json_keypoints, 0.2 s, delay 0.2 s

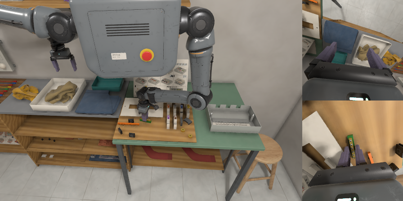R 206 -22 41, 0 0 -100, -94 34 0, 20. L 310 436 378, 0 0 -100, 0 100 0, 94. Base. Camera -668 -65 926, 77 0 -64, -2 -100 -3
{"right": {"points": [206.1, -21.7, 160.7, 225.0, -28.5, 40.7, 187.5, -15.1, 40.6]}, "left": {"points": [309.9, 435.8, 497.7, 309.8, 492.9, 377.8, 309.9, 378.9, 377.7]}, "base": [0.0, 0.0, 0.000]}

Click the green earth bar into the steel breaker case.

{"right": {"points": [206.2, -22.1, 156.7, 216.0, -25.3, 36.7, 197.1, -18.6, 36.6]}, "left": {"points": [309.9, 435.8, 497.7, 309.9, 492.8, 377.7, 309.9, 378.8, 377.7]}}
